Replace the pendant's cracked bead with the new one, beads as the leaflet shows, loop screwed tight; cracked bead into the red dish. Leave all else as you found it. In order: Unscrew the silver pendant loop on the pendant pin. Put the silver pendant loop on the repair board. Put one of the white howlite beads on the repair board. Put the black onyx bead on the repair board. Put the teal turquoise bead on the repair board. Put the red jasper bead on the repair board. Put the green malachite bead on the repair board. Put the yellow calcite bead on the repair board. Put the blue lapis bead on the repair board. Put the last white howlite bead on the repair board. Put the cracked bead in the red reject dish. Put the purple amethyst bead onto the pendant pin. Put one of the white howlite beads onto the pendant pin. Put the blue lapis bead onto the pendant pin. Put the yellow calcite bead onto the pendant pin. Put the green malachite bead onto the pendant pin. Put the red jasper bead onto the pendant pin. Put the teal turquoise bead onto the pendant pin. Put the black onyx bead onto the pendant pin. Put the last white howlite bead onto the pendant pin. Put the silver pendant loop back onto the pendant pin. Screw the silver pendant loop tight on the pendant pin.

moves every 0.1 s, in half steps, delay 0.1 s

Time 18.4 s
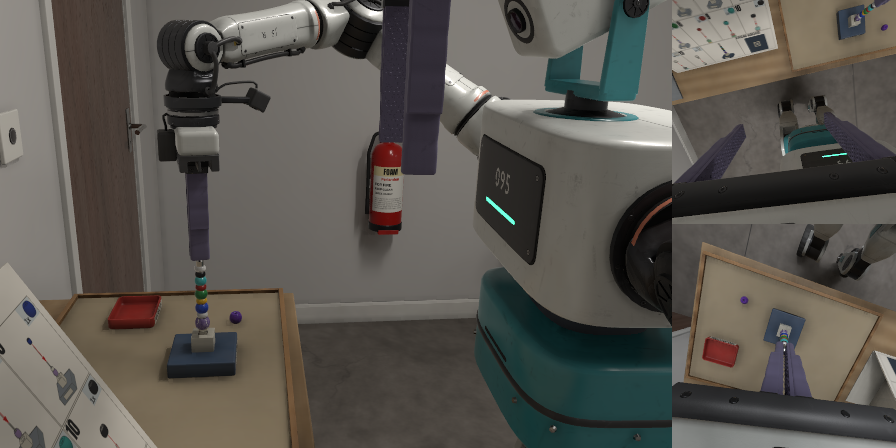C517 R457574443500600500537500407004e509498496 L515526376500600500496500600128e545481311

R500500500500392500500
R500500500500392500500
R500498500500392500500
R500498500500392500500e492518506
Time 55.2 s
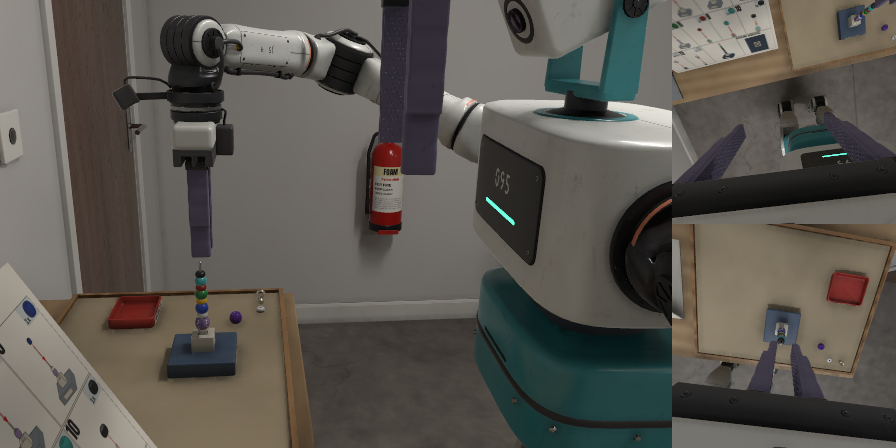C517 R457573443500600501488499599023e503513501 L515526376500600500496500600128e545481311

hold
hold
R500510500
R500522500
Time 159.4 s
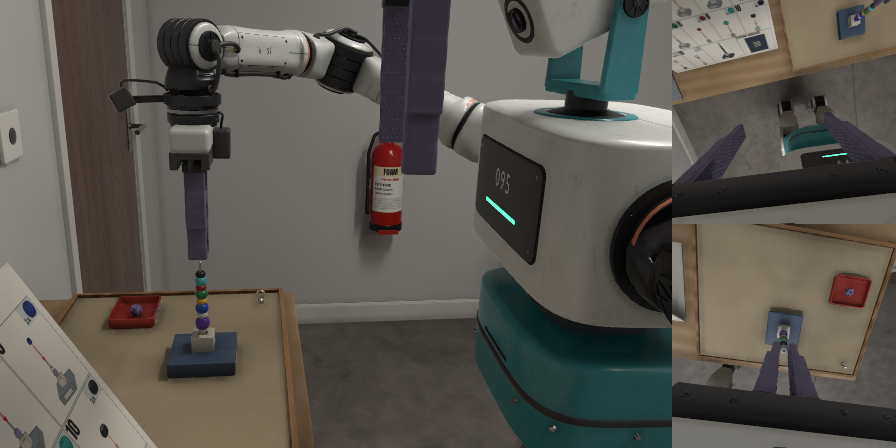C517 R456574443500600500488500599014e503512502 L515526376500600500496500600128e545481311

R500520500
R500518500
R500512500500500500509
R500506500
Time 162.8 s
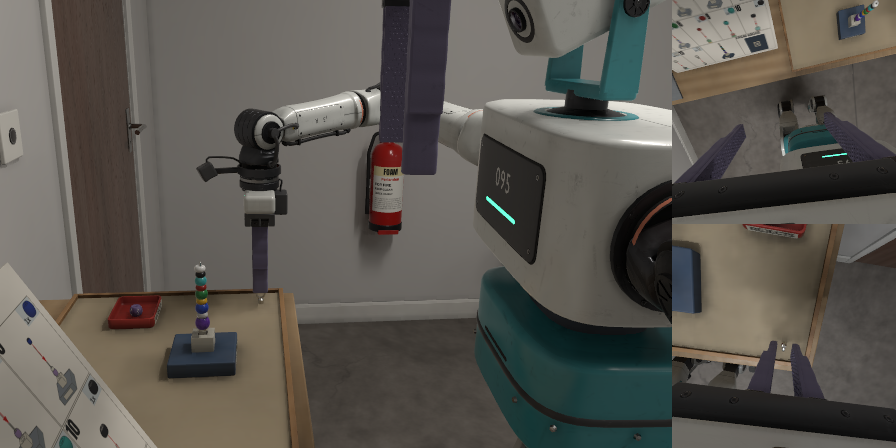C517 R471608493500600500488500599023e531532538 L515526376500600500496500600128e545480311

R500512500
R500504500
hold
hold
R500500500500500500477
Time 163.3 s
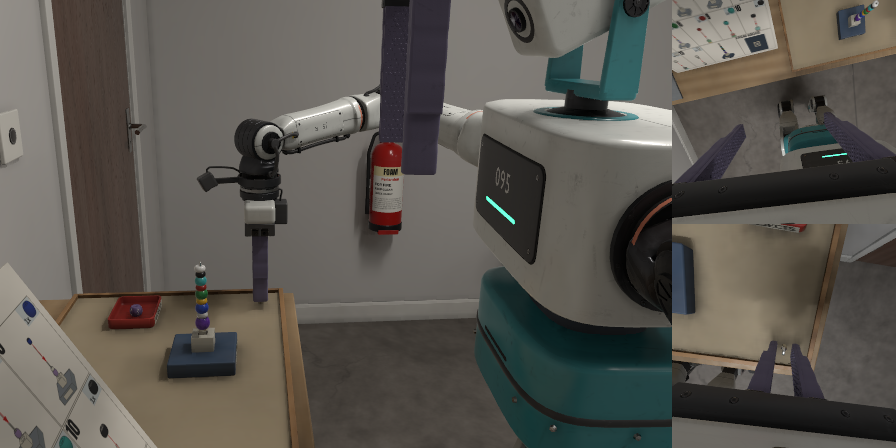C517 R471610492500600500488500599023e530533538 L515526376500600500496500600128e545480311

hold
hold
hold
hold
hold
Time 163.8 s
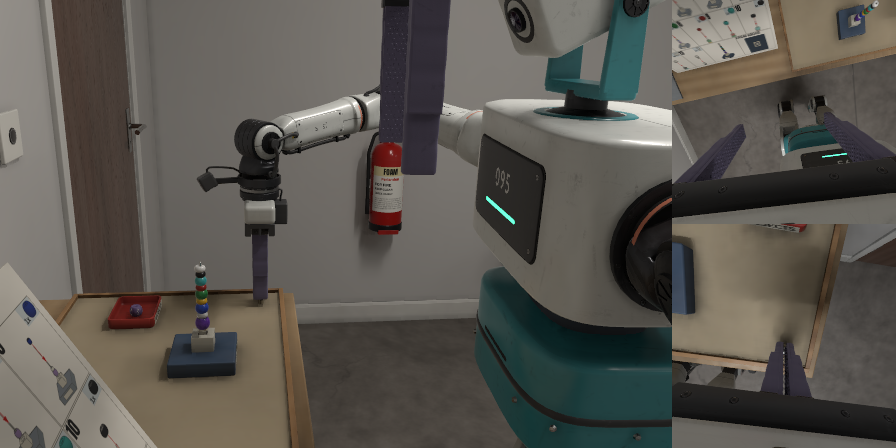C517 R471610492500600500488500599004e530533538 L515526376500600500496500600128e545480311

R500496500
R500484500
R500464500
R499438496
R496416489
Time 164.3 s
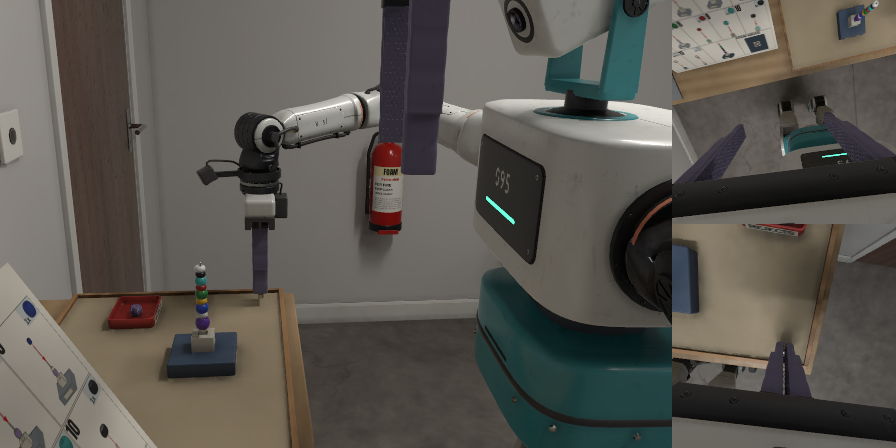C517 R471604492500600500489500599004e531531538 L514526376500600500496500600128e545480311

R492412472e480462481
R486420452e466456470
R482430436e456458459
R480438428
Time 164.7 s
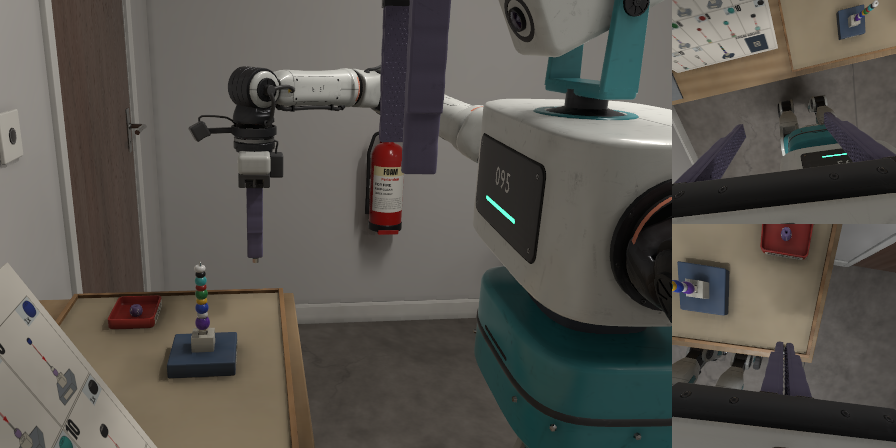C517 R469587486500600500488500599004e527525534 L515525376500600500496500600128e545480311

R477448421
R475456414
R475464412
R473470410e454472432
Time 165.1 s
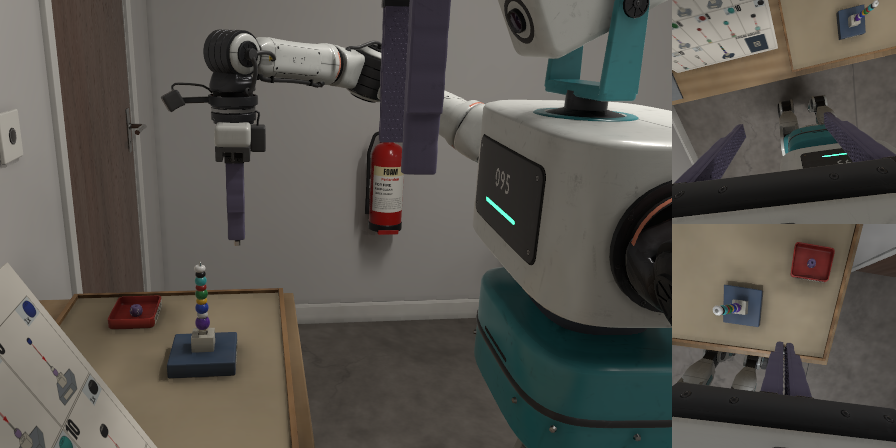C517 R463574466500600501488499599004e513515518 L515526376500600500496500600128e545481311

R473480410e457476429
R475490414e463482430
R481498432
R487502458
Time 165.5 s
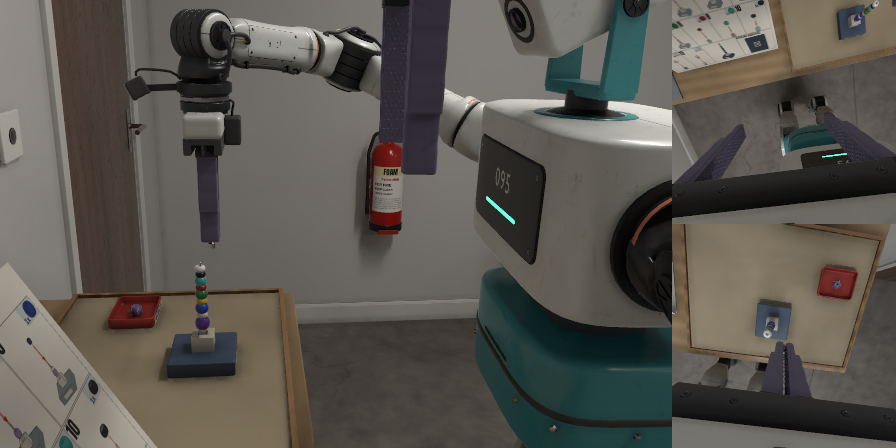C517 R458570447500600501488499599004e504511503 L514526376500600500496500600128e545481311

R494504480
hold
hold
hold
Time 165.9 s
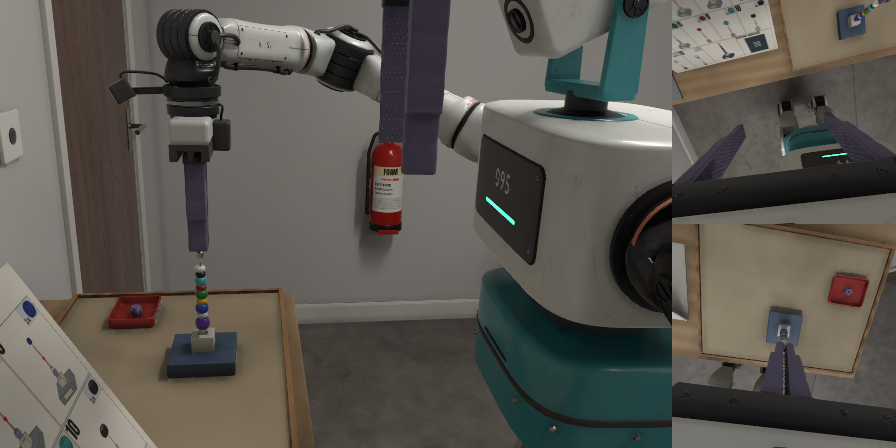C517 R457571443500600500488500599004e503511501 L515526376500600500496500600128e545481311

R500504500
R500508500
R500510502
R500510502
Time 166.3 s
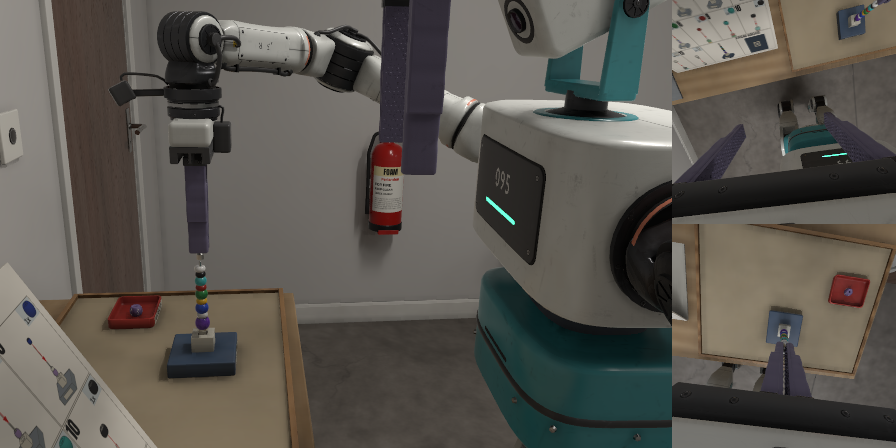C517 R457572443500600500488500599004e503512501 L515526376500600500496500600128e545481311

R500508500
R500506500
hold
R500502500
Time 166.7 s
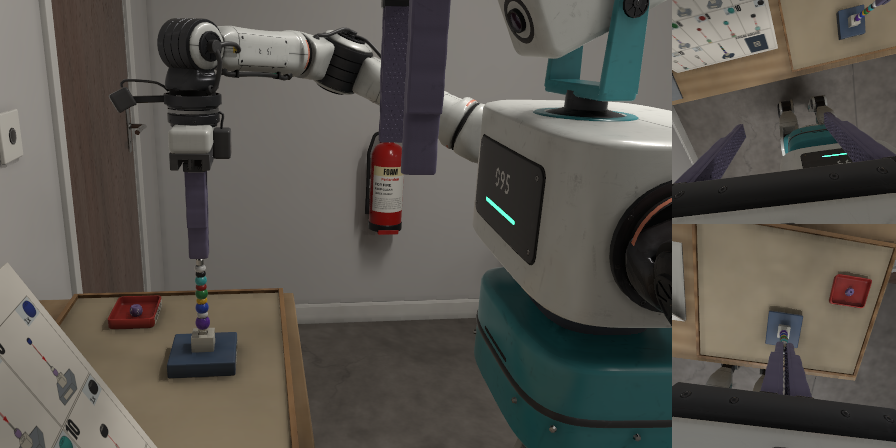C517 R457573443500600500488500599004e503512502 L515526376500600500496500600128e545481311

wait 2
R500502500500512500500
R500502500500528500500
R500502500500562500500
R500502500498594500500e505484497
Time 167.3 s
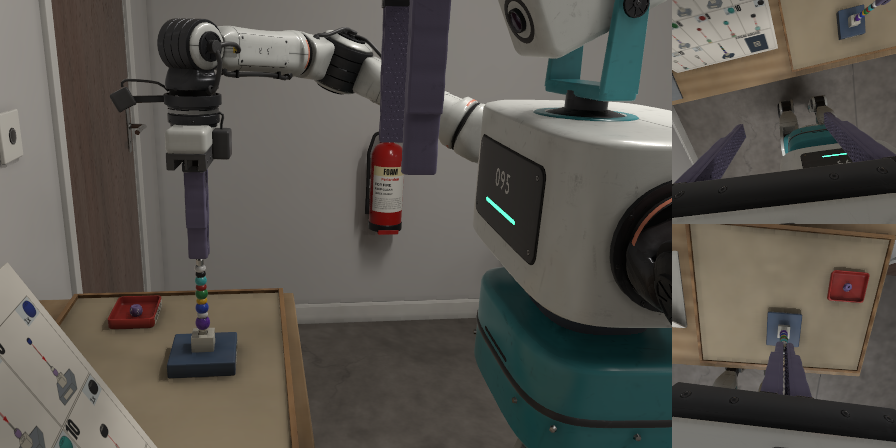C517 R457573443500600500505500600004e503512501 L515526376500600500496500600128e545481311

R500502500498606500500
R500502500500608500500
R500502500500608500500e508482494
R500502500498608500500
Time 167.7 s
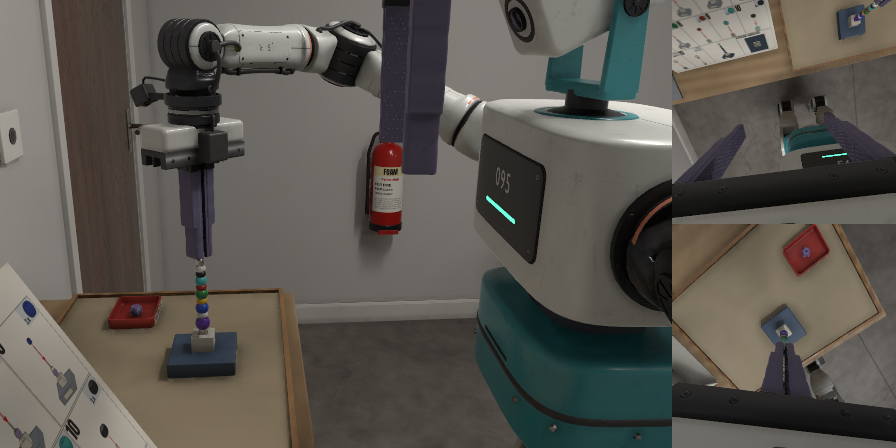C517 R457573443500600500576500565004e505508500 L515526376500600500496500600128e545481311

R500502500498608500500
R500502498500608500500e508480492
R500502498500606500500
R500502500500608500500
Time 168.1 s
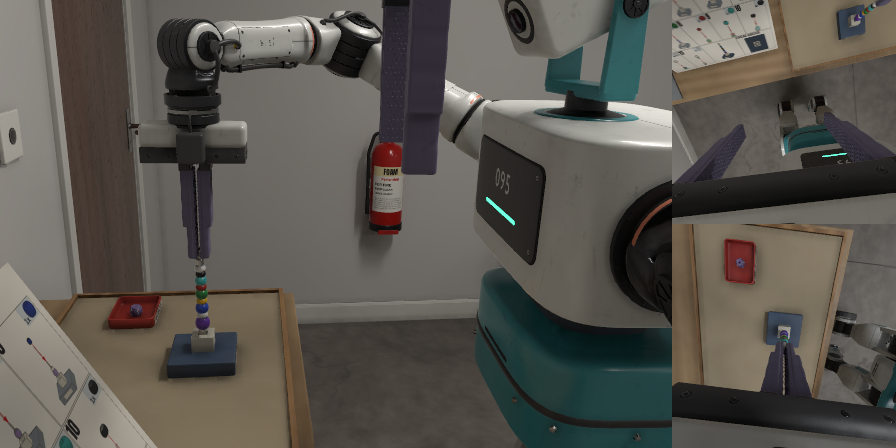C517 R457573443500600500599500487004e506504499 L515526376500600500496500600128e545481311

R498502500498608500500e510478492
R498502500500608502500
R500502500500608502500
R500502500500602500519
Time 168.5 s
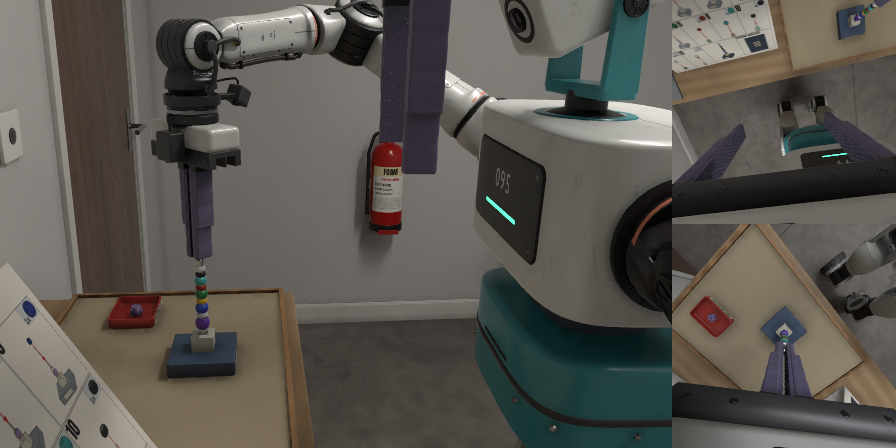C517 R457573443500600500557500418004e509499497 L515526376500600500496500600128e545480311

R498502500500574500500
R498502500500542500500
R500502500500518500500e505490495
R500500502500502502500
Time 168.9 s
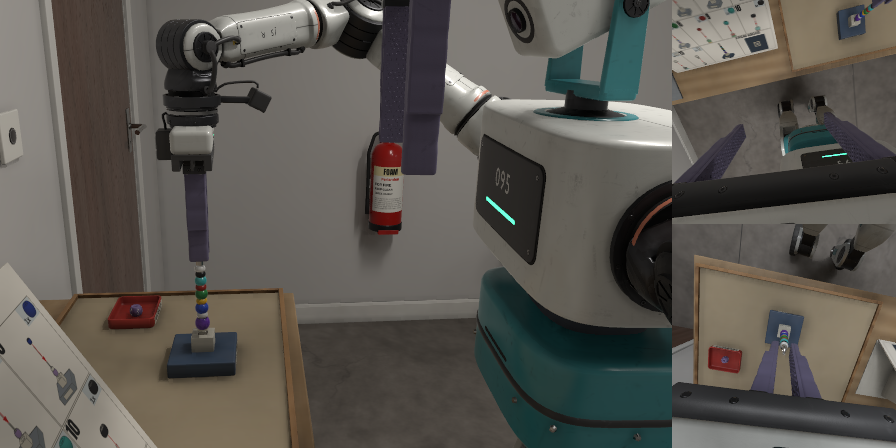C517 R457574443501600500512500401023e509497495 L514526376500600500496500600128e545480311

R500498500500486502500
R500498500500470500500
R498500500500438500500
R498500500500408500500
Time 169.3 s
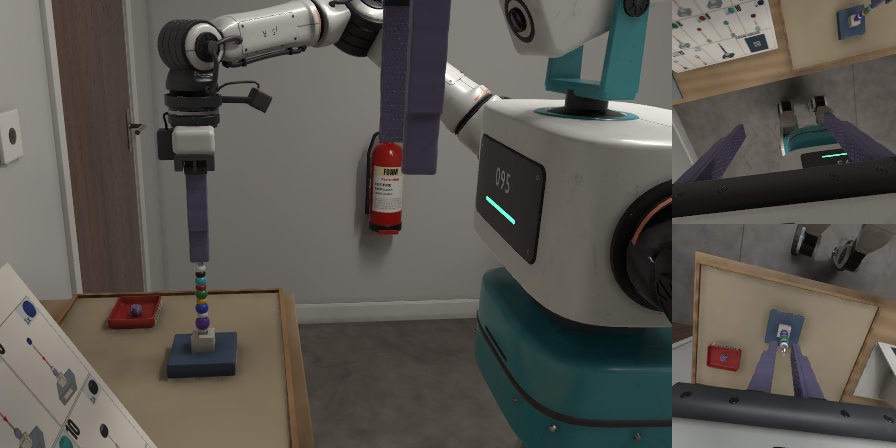C517 R457574443500600500529500404023e509498496 L515526376500600500496500600128e545480311

R500500500500396500500
R500500500500392500500e492518508
R500500500500392500500
R500500500500392500500
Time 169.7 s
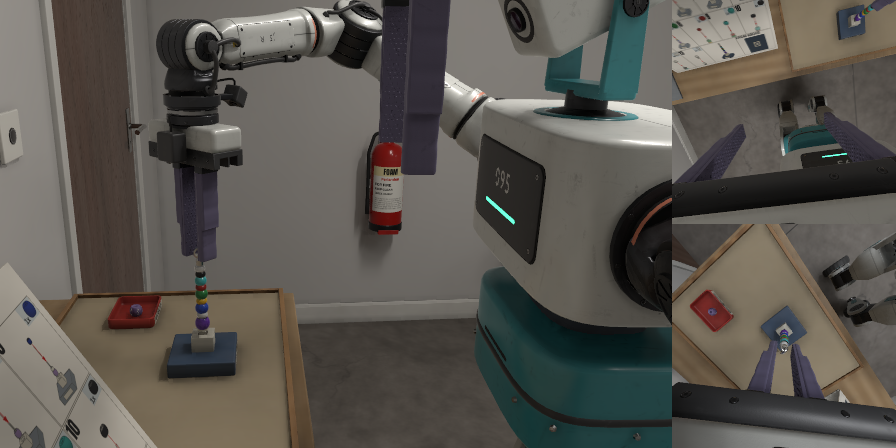C517 R457574443500600500589500455023e507503499 L515526376500600500496500600128e545480311

R500500500500392500500
R500502500500392500500e493516505
R500502500500392500500
R500500500500392500500
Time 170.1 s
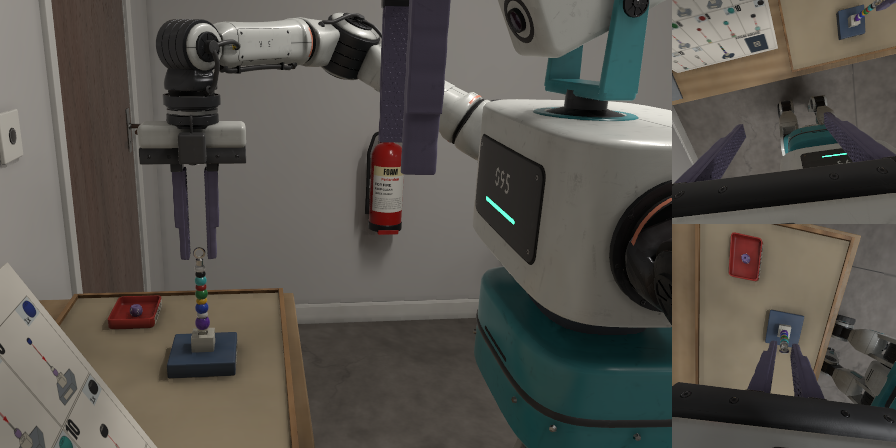C517 R457574443500600500593500536023e505507500 L514526376500600500496500600128e545481311

R500500500500392500500
R500500500500392500500e495512503
R500500500500392500500
R500500500502398500477
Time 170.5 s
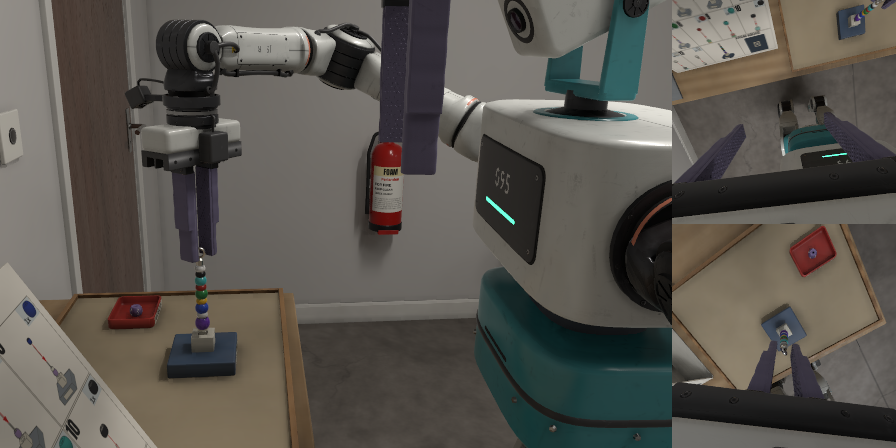C517 R457574443500600499536500593023e503511501 L514526376500600500496500600128e545480311

R500500500502426500500
R500500500500458500500
hold
R502502500500496500500
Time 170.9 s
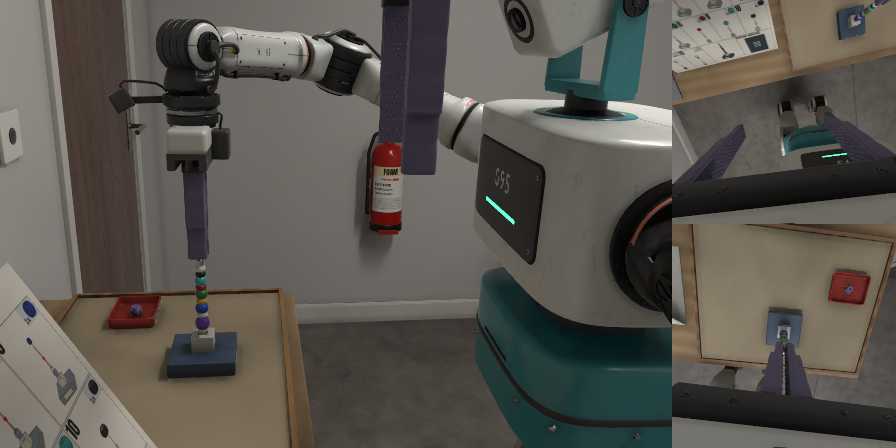C517 R456574443500600500489500599004e503513502 L515526376500600500496500600128e545480311

hold
hold
hold
hold
R500502500500512500500
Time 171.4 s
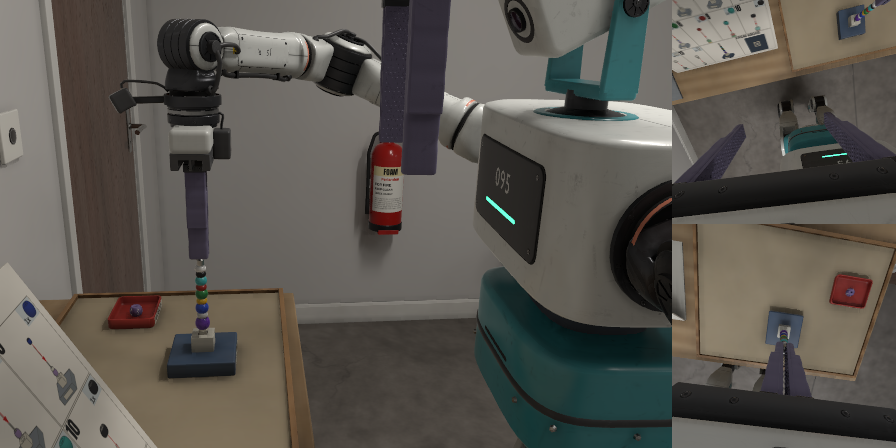C517 R457574443500600500488500599004e503513502 L515526376500600500496500600128e545480311

R500502500500530500500
R500502500500562500500e505486497
R500502500500592498500
R500502500500606500500
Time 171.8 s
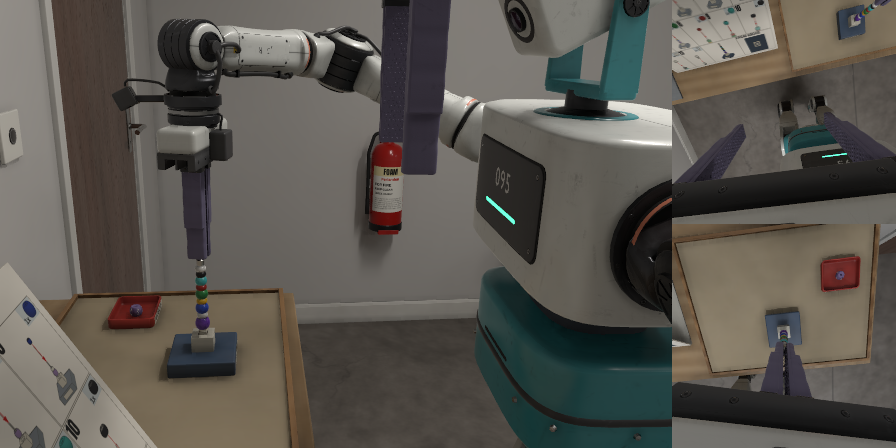C517 R457574443500600500533500594004e503511501 L515526376500600500496500600128e545480311

R500502500500608500500e507482495
R500502500498608500500
R500502500498608500500
R500502500500608500500e508480494
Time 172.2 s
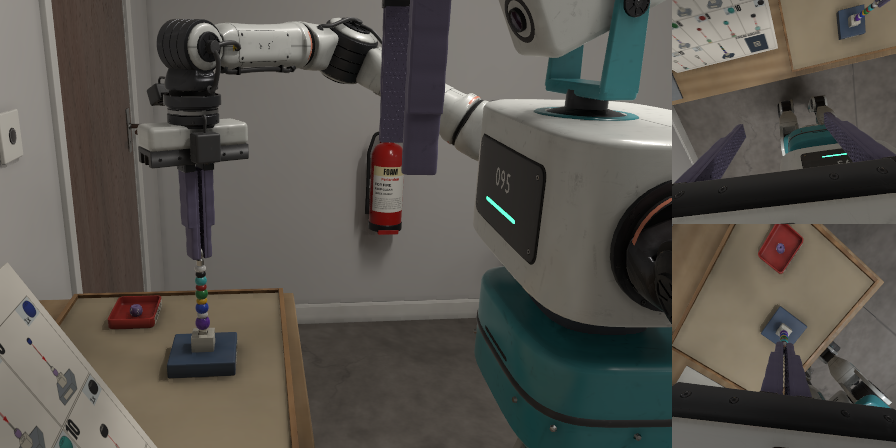C517 R457574443500600500592500539004e505507500 L515526376500600500496500600128e545480311

R500502498500608500500
R500502500500608500500
R498502500500608500500e510480492
R498502500500608500500
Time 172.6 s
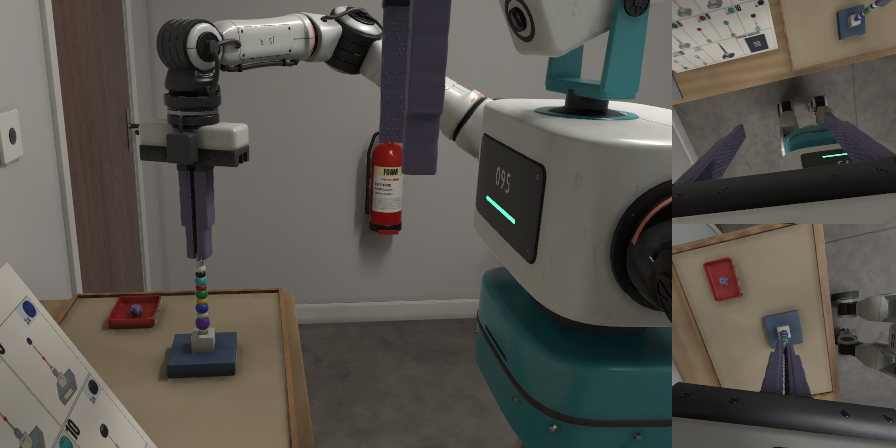C517 R457574443501600500590499457004e507503498 L515526376500600500496500600128e545480311

R498502500500608500500
R500502500500608502500e512476491
R500502500500602502519
R498502500500574500500
